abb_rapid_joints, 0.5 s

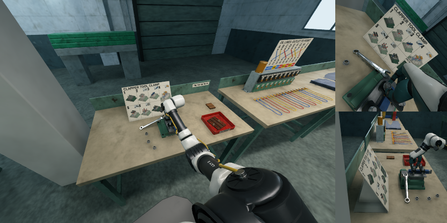R joints 31 20 81 17 -76 -4, 590 -380 994, 0 -5 -100, 100 -1 0, 5, tips 14 32 124, 15 60 125, 7 44 66, -10 41 58, -21 40 53. Torso joints 456. Base. Camera 64 -50 1568, 64 -41 -65, -53 -85 0
MoveAbsJ [31.4,19.6,81.1,16.9,-75.6,-3.6], vmax, fine, tool0;
g_MoveTo 5.1;
Set_thumb [14.1,31.9,124.1];
Set_index [15.5,60.4,125.4];
Set_middle [6.8,43.7,66.0];
Set_ring [-9.7,40.8,58.3];
Set_little [-21.2,39.8,53.0];
Set_torso [456.1];
Set_base [0.0,0.0,0.0];

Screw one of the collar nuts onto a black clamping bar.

MoveAbsJ [32.9,8.9,75.0,-20.5,-81.5,63.9], vmax, fine, tool0;
g_MoveTo 0.0;
Set_thumb [17.0,47.5,119.1];
Set_index [18.5,44.4,120.4];
Set_middle [6.9,44.8,63.2];
Set_ring [-10.2,42.8,55.6];
Set_little [-21.4,41.3,51.5];
Set_base [0.0,0.1,0.0];
